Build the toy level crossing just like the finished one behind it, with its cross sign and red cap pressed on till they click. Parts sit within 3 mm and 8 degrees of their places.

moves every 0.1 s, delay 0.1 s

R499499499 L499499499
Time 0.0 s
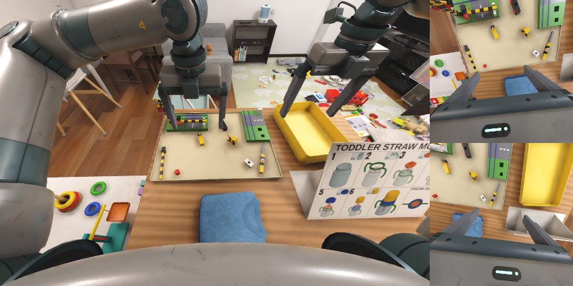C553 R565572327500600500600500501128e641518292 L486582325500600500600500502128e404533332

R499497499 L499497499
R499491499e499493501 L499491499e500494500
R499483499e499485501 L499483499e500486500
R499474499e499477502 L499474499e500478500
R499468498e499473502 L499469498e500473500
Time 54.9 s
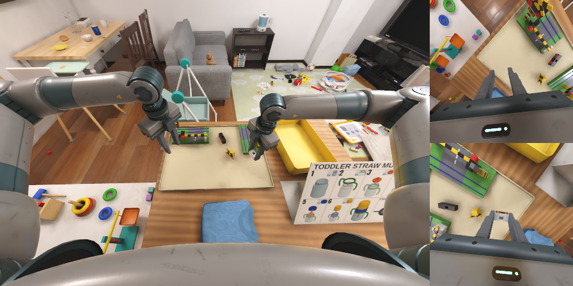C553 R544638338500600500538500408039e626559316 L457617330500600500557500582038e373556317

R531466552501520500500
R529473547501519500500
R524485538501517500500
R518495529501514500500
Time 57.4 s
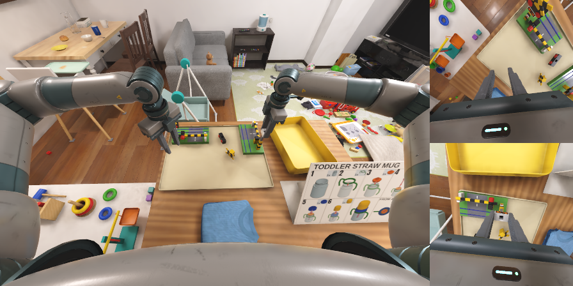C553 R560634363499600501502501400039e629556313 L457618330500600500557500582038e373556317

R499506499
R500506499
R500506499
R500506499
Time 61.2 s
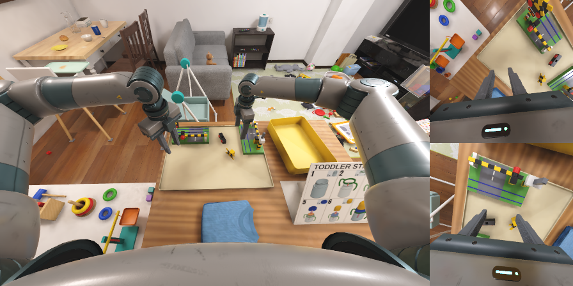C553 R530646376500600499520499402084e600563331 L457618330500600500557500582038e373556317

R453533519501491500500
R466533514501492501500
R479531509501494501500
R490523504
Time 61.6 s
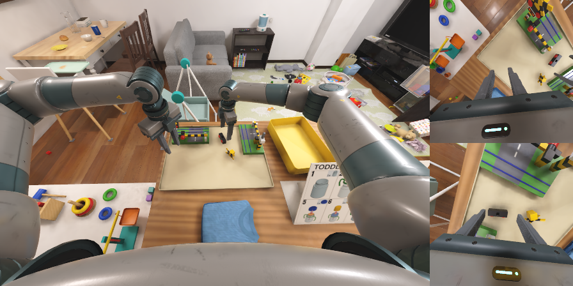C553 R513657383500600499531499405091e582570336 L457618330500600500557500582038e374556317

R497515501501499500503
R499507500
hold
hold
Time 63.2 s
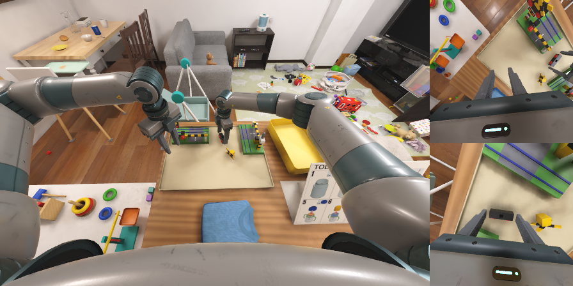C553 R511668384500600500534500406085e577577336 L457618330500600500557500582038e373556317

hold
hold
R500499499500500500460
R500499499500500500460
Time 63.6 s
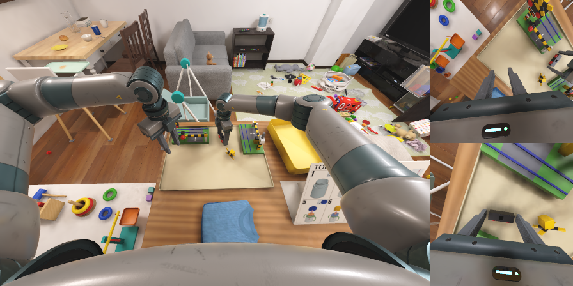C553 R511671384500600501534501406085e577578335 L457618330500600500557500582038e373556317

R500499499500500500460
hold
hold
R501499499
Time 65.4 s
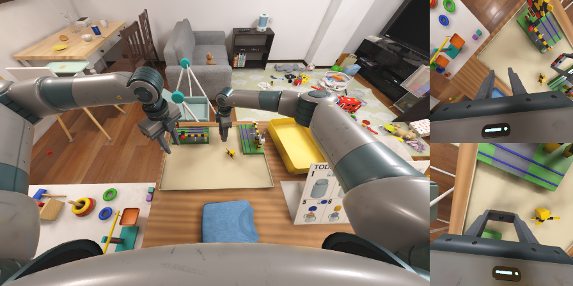C553 R511662384499600501518501402069e579574336 L457618330500600500557500582038e373556317

R504460498499547500500
R509463496499549500500
R515467494500549500500e516484499
R522472490500549500500e524486496
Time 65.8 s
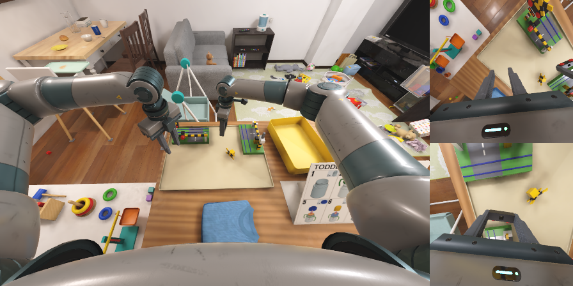C553 R512650384499600500466500406069e582568337 L457618330500600500557500582038e373556317

R528477487500549500500e529487494
R532480485499550500500
R534482485499550500500
R535482485499550500500
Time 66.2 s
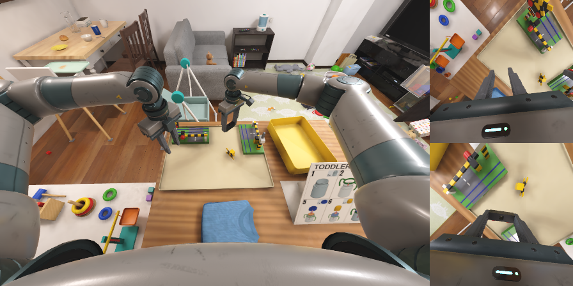C553 R520641380499600501421500439069e592563335 L457617330500600500557500582038e373555317

R535482485500549500500
R536482484500549500500
R536482484499549500500
R536482484499550500500
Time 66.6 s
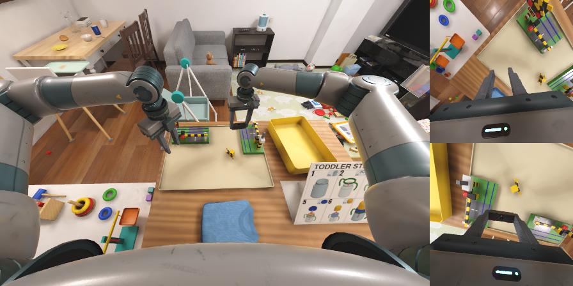C553 R531635376499600501400499491069e604560330 L457617330500600500557500582038e373555317

R535482485499550500500
R535482484499550500500
R535482484499549500500
R535482484499549500500e529492481
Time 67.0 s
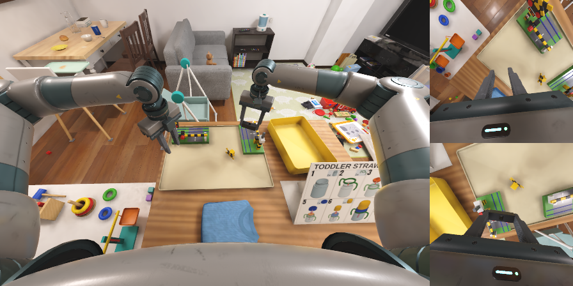C553 R543630371499600500412499547069e615558324 L457617330500600500557500582038e373555317

R535483485499549499500e526490482
R532487486499549499500
R527493488499548499500
R520501490500542500500
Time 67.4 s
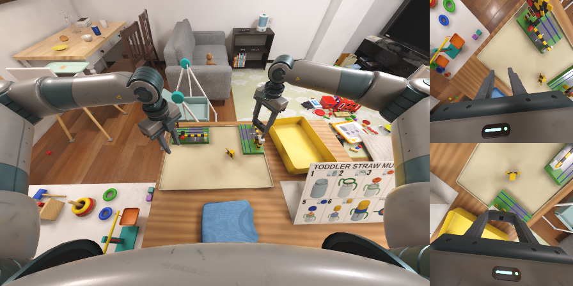C553 R554625366499600500451500587069e625556317 L457618330500600500557500582038e373556317

R514508493500534500500
R508512496500524500500
R503513498500515500500
R500511498
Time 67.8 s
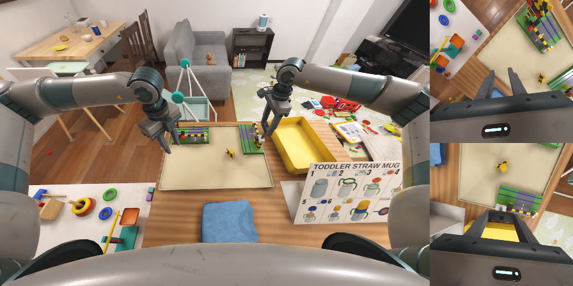C553 R560627364499600500491500600069e629557313 L457618330500600500557500582038e373556317

R499508499
hold
R500501499
hold
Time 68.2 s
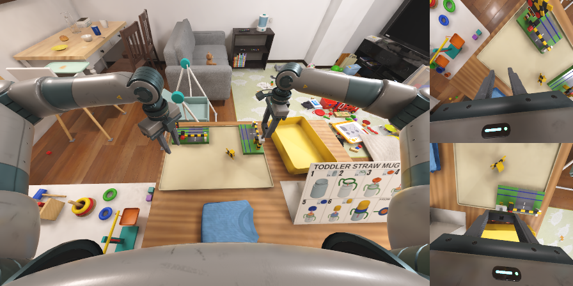C553 R560630363499600500498500600069e629559313 L457618330500600500557500582038e373556317

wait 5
R499499499
R498499498
R498500498
R498501498
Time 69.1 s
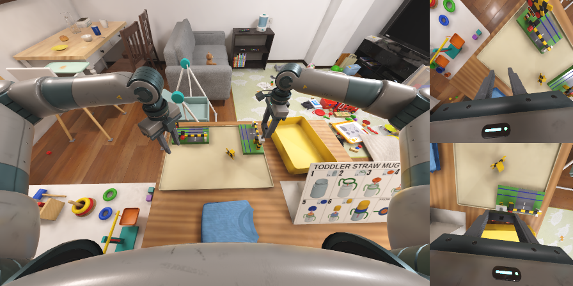C553 R560630363499600500498500600069e629559313 L457618330500600500557500582038e373556317

R499503498
R499504498
R500504499
R500505499
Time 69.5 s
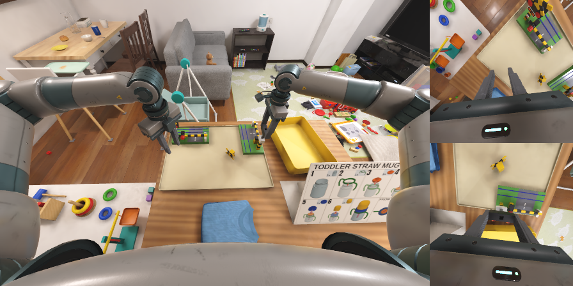C553 R560631363499600500498500600069e629560313 L457618330500600500557500582038e373556317

R500505499
R499506499
R499506499
R499506499
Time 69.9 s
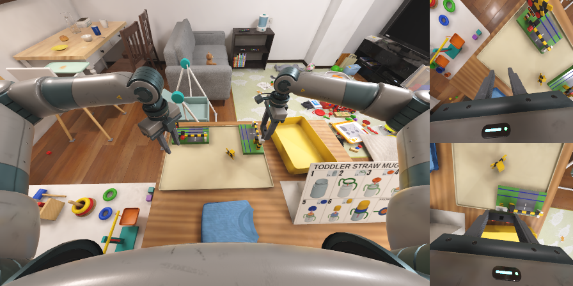C553 R560633363499600500498500600069e629561313 L457618330500600500557500582038e373556317

R500505499
R500505499
R500505499
R500506499
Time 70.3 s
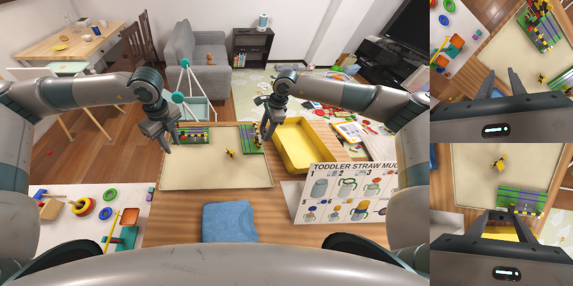C553 R560636363499600500498500600069e629562313 L457618330500600500557500582038e373556317

R500506499
R500506499
R500505499
R499505499
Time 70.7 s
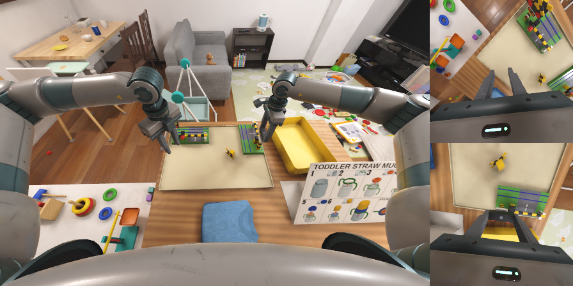C553 R560638363499600500498500600069e629563313 L457618330500600500557500582038e373556317

R499505499
R499506499
R500505499
R500504499
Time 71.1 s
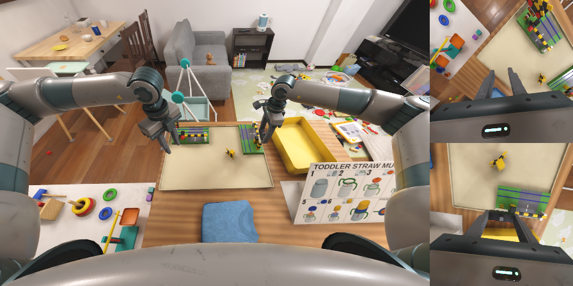C553 R560640363499600500498500600069e629564313 L457618330500600500557500582038e373556317

R500502499500500500515
hold
hold
hold
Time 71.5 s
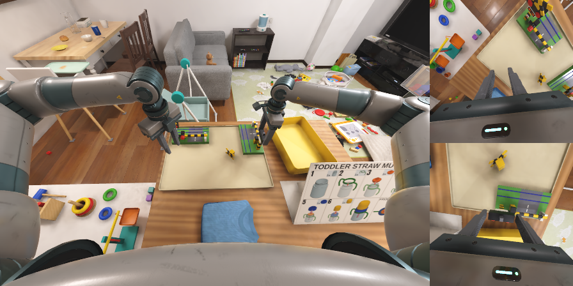C553 R560641363499600500498500600084e628565313 L457618330500600500557500582038e373556317

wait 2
R500488499500499500500e498492503
R498477499500497500495e498486504
R491471498500493499500
R482474495500489500491
R467489493500482500500
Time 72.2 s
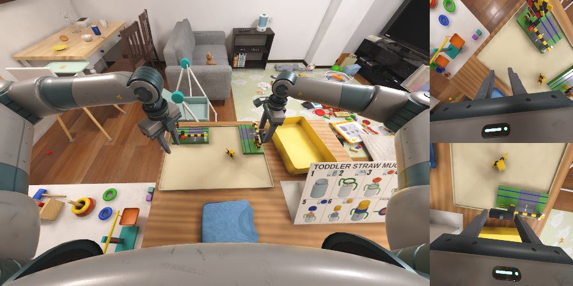C553 R559636363499600500495500600079e628561314 L457617330500600500557500582038e373556317

R454506490500477500490
R441523488500473500500
R435534487500471500492
R437541487500471500500
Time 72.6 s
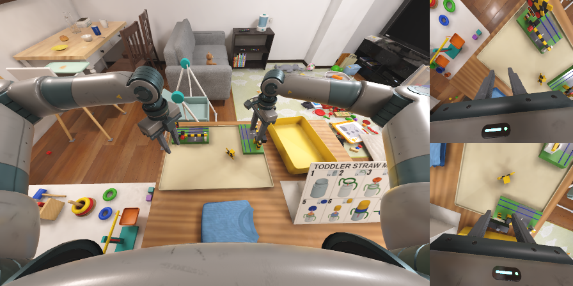C553 R546635361500600500471500596060e620562320 L457617330500600500557500582038e373555317

R444544488501473500497e455525521
R458542491501478501500
R472537493501484501500
R486527496500490501500
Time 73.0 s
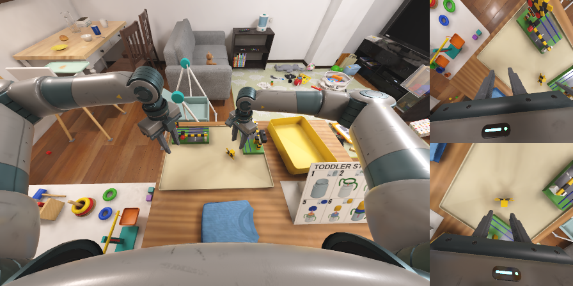C553 R527650357500600500443500582049e605570328 L457617330500600500557500582038e373555317

R494517497
R498509499
hold
hold
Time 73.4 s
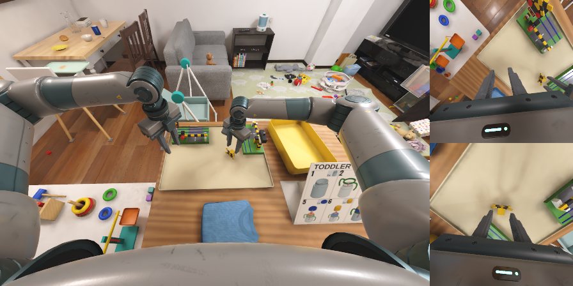C553 R523657356500600499436500577049e602574328 L457618330500600500557500582038e373556317

R501499499
hold
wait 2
R500504499
R501510498501499499494
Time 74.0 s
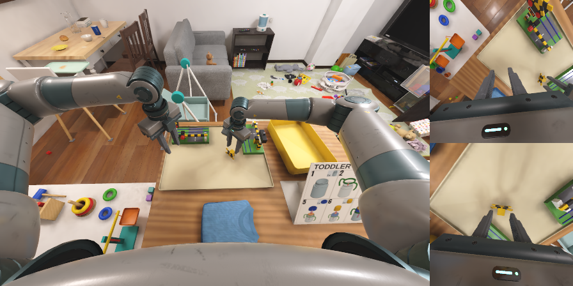C553 R523658356499600500436500577049e602575328 L457618330500600500557500582038e373556317

R501519498
R501525498501499499497
R501527498
R500524499
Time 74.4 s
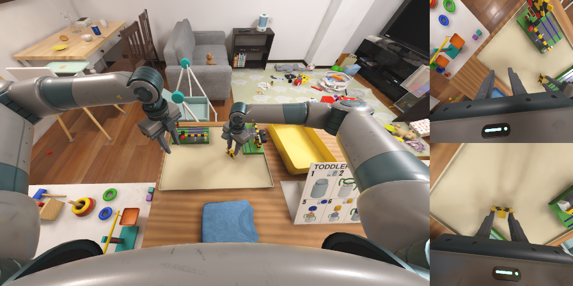C553 R523664356500600500435500576039e601578328 L457618330500600500557500582038e373556317

R500517499
R500508499
hold
R501500499500500500461
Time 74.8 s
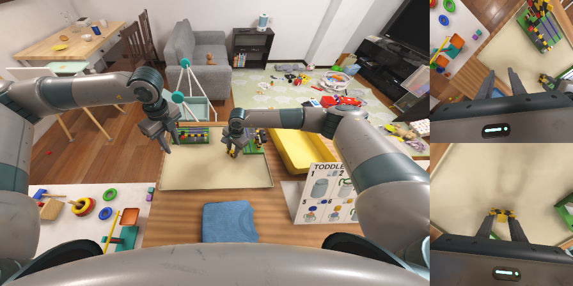C553 R523670356501600500435500576039e600582327 L457618330500600500557500582038e373556317

hold
hold
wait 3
R500493499500499500500
R500486499500497500500
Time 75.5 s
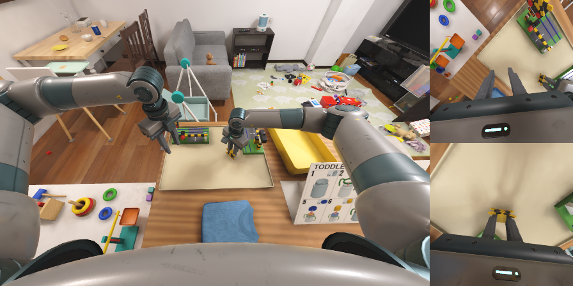C553 R523670356500600500435500576023e600582327 L457618330500600500557500582038e373556317

R500475500500490501500
R500467499500482500500e503477505
R500459499500470500500e502470507
R500454499500461500500e503465507
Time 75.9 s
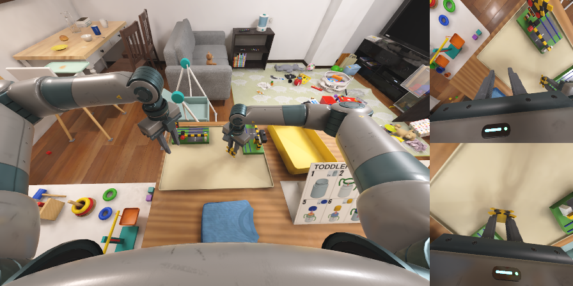C553 R523664356500600500428500570023e601578328 L457618330500600500557500582038e373556317

R500451499500454500500
R501450499499451500500
R503451499499449500500
R506453500499448500500
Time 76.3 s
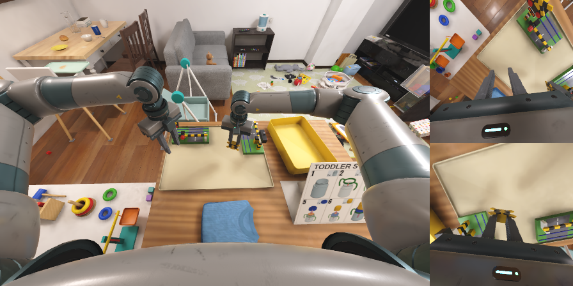C553 R523648356500600501404500528023e603566330 L457617330500600500557500582038e373555317

R513459501500448500500
R521466503500448500500
R532475505500449500500
R540482507500448500500e530487484
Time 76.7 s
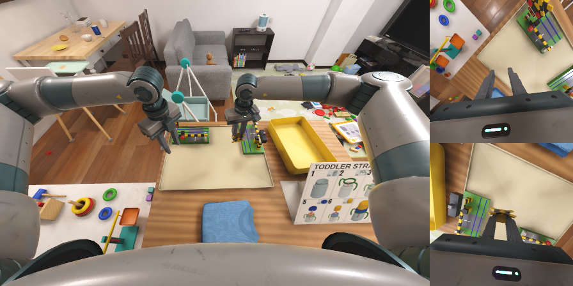C553 R527634357500600501405500469023e607557329 L457617330500600500557500582038e373556317

R546486509500448500500e533489481
R548489509500448500500e533489480
R549490508500449500500
R548491508500450500500
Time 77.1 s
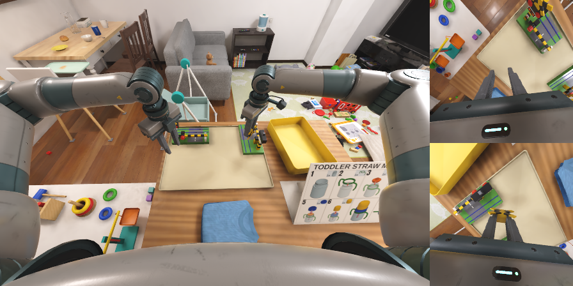C553 R541629360499600500439500421023e617553323 L457618330500600500557500582038e373556317

R542492507500455500500
R535495506500462500500
R525500504500473500500
R516503503500483499500
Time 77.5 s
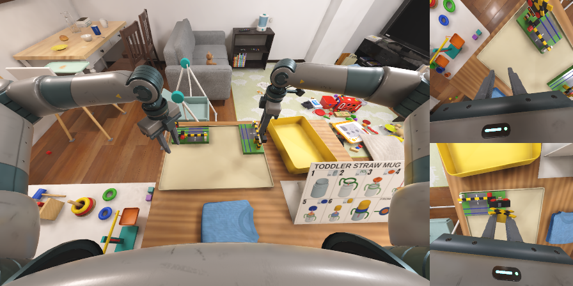C553 R555626362499600500487500401023e627550316 L457617330500600500557500582038e373555317

R508505501
R503505500
R500504499
hold
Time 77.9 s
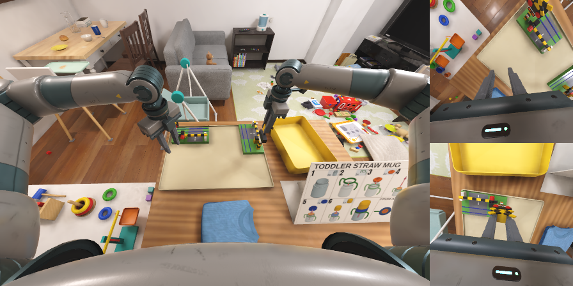C553 R559628363499600500502500400023e629551314 L457617330500600500557500582038e373555317

hold
hold
R499499499500499501500
hold
R500499499
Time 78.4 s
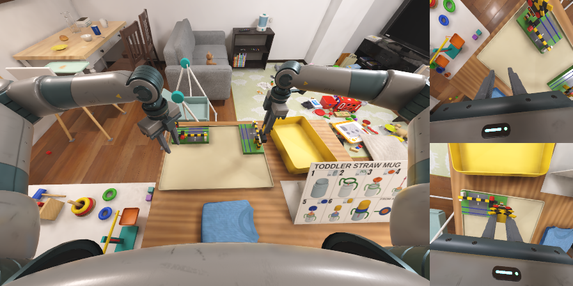C553 R559628363499600500502500400023e629551314 L457617330500600500557500582038e373555317

hold
hold
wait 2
R499499498501500499500
R498500498
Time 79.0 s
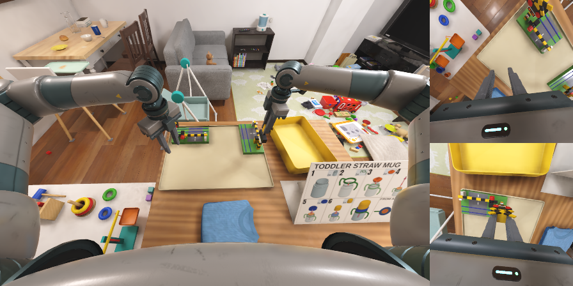C553 R559628363499600500503500400023e629552314 L457617330500600500557500582038e373555317

R498502498
R499503499
R500504499
R500504499
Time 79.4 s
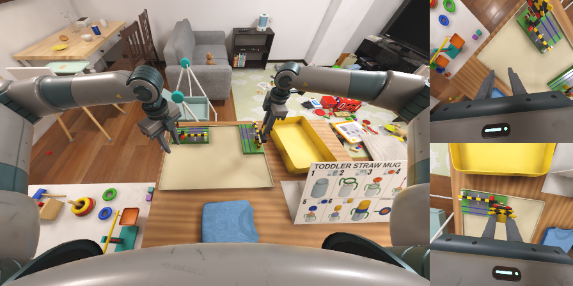C553 R559629363500600500503500400023e629552314 L457617330500600500557500582038e373555317

R500505499
R500505499
R500505499
R500504499
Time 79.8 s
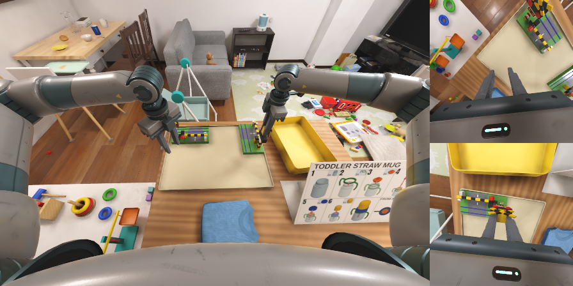C553 R559631363499600500503500400023e628553314 L457617330500600500557500582038e373555317

hold
R499501499
hold
hold
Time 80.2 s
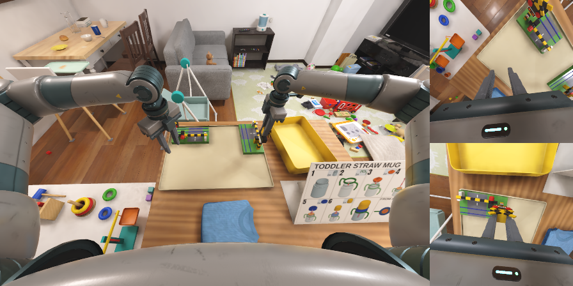C553 R559632363499600500503501400023e628554314 L457617330500600500557500582038e373555317

R500499499
hold
R500503499
R500506498
R500509498
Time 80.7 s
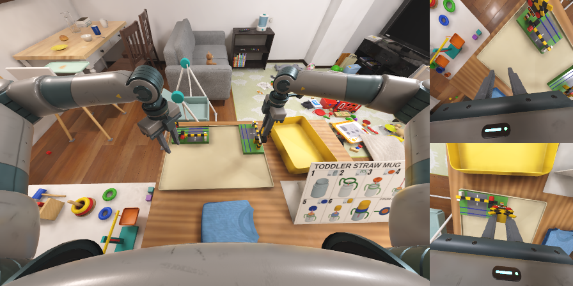C553 R559633363499600501503501400023e628554314 L457617330500600500557500582038e373555317

R501511498499500499500
R501512498
R501510499
R501506498
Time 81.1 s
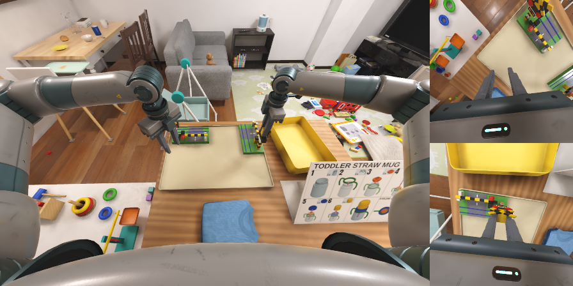C553 R559633364500600500503500400023e628554315 L457617331500600500557499582038e373555318

R502502498
R502498498500500500500
R502495498
R501495498
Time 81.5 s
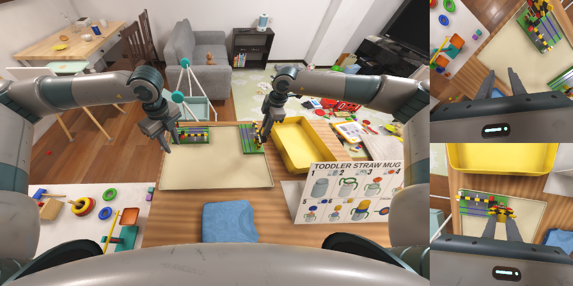C553 R559633363500600500503500400023e628554315 L457617330500600500557500582038e373555317

hold
hold
hold
hold
R500500499
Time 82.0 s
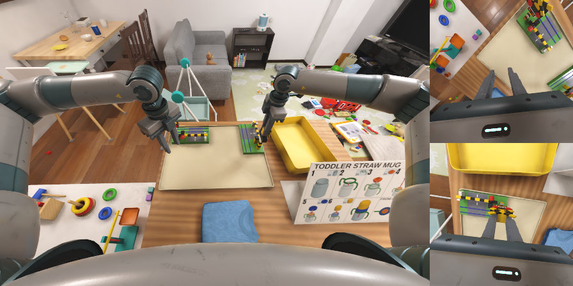C553 R559632363499600500503500400023e628554314 L457617330500600500557500582038e373555317

R500502499500500499515
hold
hold
hold
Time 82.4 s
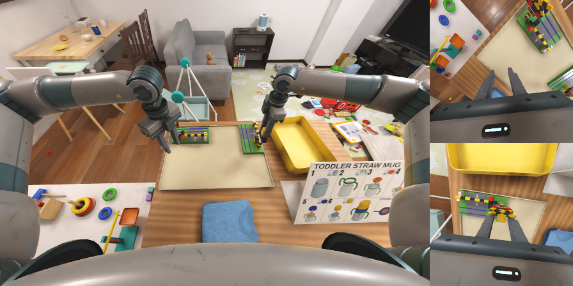C553 R559633363500600500503500400038e628554314 L457617330500600500557500582038e373555317

R500498499
R500489499e499493501
R500477499500500500503e500486501
R500462498
R501452497500500500504
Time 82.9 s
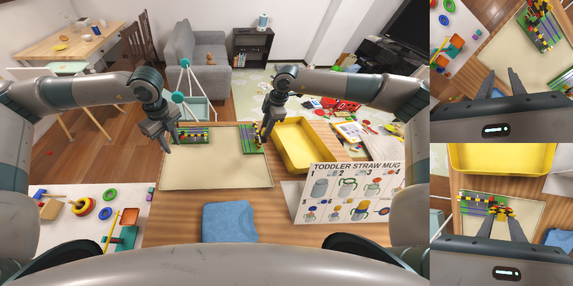C553 R559631363500600500503500400041e628553314 L457618330500600500557500582038e373556317

R506447491
R512449484500500500506
R522457472
R529467463500500500505
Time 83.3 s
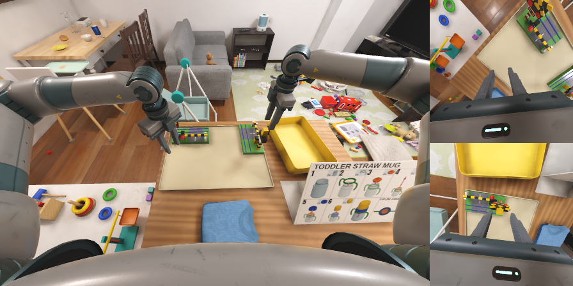C553 R561614361500600500503500400051e631545312 L457617330500600500557500582038e373555317

R530481460
R527492465
R519502474e516500480
R512506484
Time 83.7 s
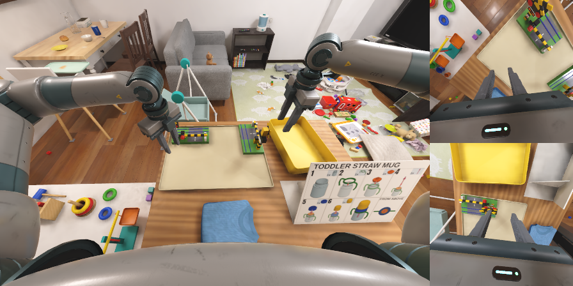C553 R570606349500600501503501400056e640542302 L457617330500600500557500582038e373555317

R505505492
hold
hold
hold
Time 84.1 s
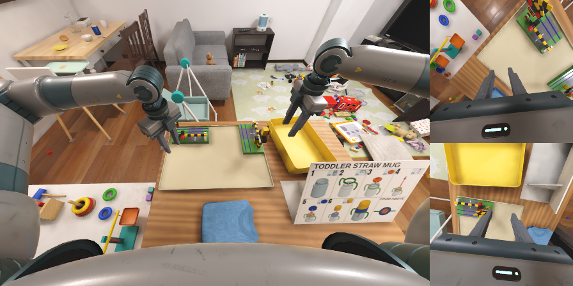C553 R573608345500600501503501400056e643542298 L457617330500600500557500582038e373555317

hold
hold
hold
hold
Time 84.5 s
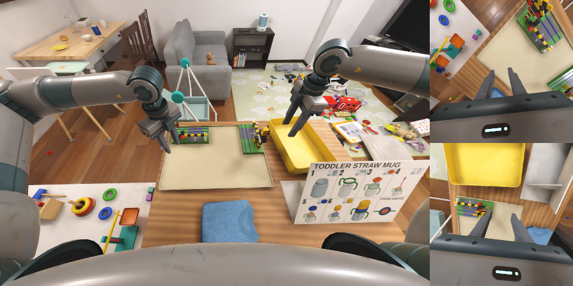C553 R573608345500600500503500400056e643542298 L457617330500600500557500582038e373555317

hold
hold
hold
hold
